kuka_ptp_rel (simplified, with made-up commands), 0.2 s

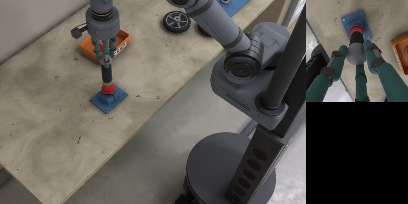R joints -87 61 38 76 -22 78 72, 457 344 1012, 0 0 -100, 93 37 0, 36. Torso joints 787. Base. Camera -220 959 2064, 35 -46 -82, -76 -65 4

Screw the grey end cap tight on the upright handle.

PTP_REL {A1 -1.07, A2 1.43, A3 0.49, A4 -0.90, A5 0.10, A6 0.40, A7 16.54}
GRIP(53.3)
